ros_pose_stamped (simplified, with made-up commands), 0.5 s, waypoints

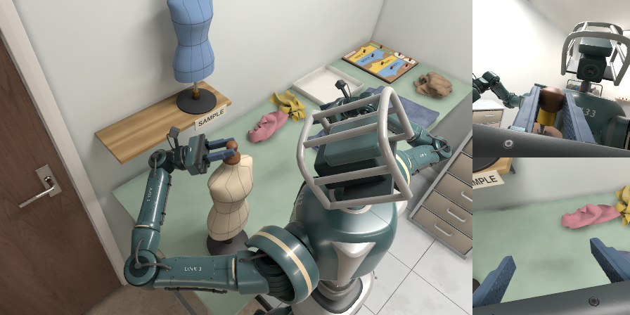R 372 -361 366, 76 10 -65, 13 -99 0, 100. L 345 98 523, -66 -65 37, -70 71 0, 30. Base. Camera -131 559 1201, 47 -48 -74, -68 -73 4
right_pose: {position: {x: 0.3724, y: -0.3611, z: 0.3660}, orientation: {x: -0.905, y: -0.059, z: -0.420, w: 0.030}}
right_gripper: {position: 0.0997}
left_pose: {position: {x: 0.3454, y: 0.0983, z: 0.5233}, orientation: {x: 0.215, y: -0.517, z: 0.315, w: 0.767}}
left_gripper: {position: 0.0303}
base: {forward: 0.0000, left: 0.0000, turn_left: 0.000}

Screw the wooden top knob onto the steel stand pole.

right_pose: {position: {x: 0.3727, y: -0.3611, z: 0.3657}, orientation: {x: -0.905, y: -0.059, z: -0.420, w: 0.030}}
left_pose: {position: {x: 0.3473, y: 0.0956, z: 0.5279}, orientation: {x: 0.241, y: -0.505, z: 0.302, w: 0.772}}
left_gripper: {position: 0.0000}
base: {forward: 0.0001, left: -0.0001, turn_left: 0.000}
